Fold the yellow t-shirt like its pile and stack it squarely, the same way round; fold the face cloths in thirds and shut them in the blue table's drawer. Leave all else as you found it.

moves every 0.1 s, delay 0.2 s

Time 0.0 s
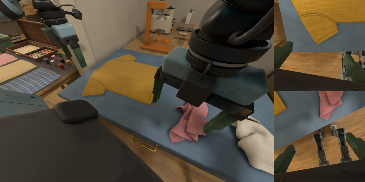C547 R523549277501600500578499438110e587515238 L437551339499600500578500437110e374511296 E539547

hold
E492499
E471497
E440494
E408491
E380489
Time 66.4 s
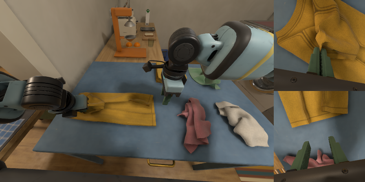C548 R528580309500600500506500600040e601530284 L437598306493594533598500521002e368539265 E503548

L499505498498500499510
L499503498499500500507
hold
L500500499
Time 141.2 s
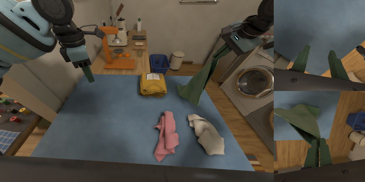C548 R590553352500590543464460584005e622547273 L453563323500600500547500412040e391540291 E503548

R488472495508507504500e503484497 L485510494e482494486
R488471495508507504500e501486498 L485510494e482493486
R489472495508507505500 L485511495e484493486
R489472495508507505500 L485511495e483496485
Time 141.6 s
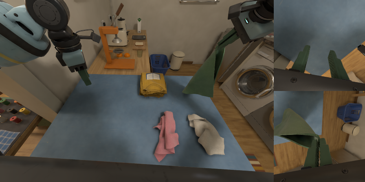C548 R586539351502584554477448582005e622541273 L449566321500600500547500412040e385539287 E503548

R488471495509507505500 L486510495e486499487
R486474495508506504500e499484499 L485511495
R478483495505504503500e496485502 L485511494500502500500
R469492493503503502500e491485506 L486510494500504500500
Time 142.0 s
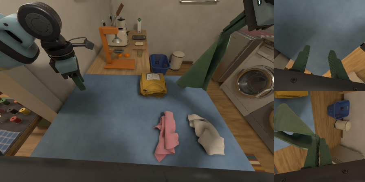C548 R581526349502577564491436576005e621537274 L442571319500600500546500411040e378537281 E503548

R464498493e489487508 L487509494500504500500
R463497493501501502500e488482507 L486508494501504500500
R464499493501502502500e488484507 L486510494500505500500
R463495492502501502500e484485509 L486508494500505500500
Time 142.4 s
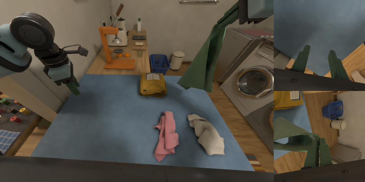C548 R568521346503573568496432573005e618530275 L436575316500600500542500409040e373539276 E503548

R463498493501501502500e484484508 L486509493500505500500
R463498493501501502500e483484508 L486509494500504500500
R464497493502502502500e479483509 L487509494500504500500
R464498494e480482507 L488509494500504500500
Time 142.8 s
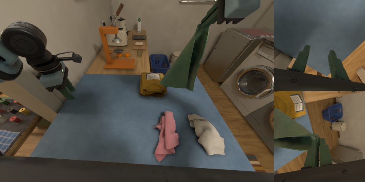C548 R552521342503572569500431572005e612522279 L430579313500600500536500407040e368541269 E503548

R467500497e480485507 L492505497500503500500
R469504501e478493510
R470506504e477496511
R471505504
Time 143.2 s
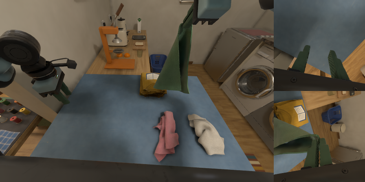C548 R537520340503571571503429571005e603515283 L425583311500600500530500405040e365542264 E503548

R470505503
R470507503
R470505503
R470505503
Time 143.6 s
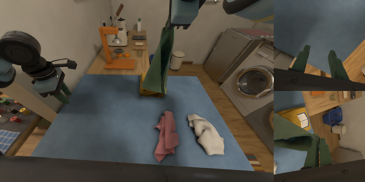C548 R523523341503571570503430571005e592514287 L425583311500600500530500405040e365542264 E503548

R470505503
R470505503
R470506503
R473505503
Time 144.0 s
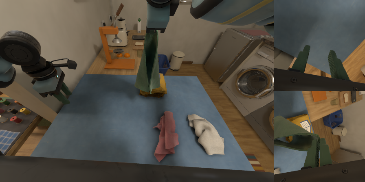C548 R510526343503571570502430571005e580514291 L425583311500600500530500405040e365542264 E503548

R483503502
hold
hold
hold
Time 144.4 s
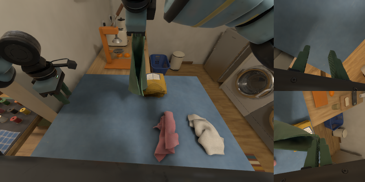C548 R499528344503571570502430571005e570514293 L425583311500600500530500405040e365542264 E503548

hold
hold
hold
L499500499
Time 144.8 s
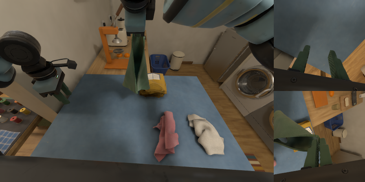C548 R499528344503571571503429571005e570514293 L425583311500600500530500405040e365542264 E503548

hold
hold
hold
hold
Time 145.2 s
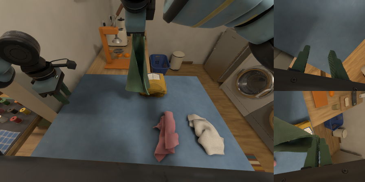C548 R499528344503571571502429571005e570514293 L425583311500600500530500405040e365542264 E503548

hold
hold
hold
hold
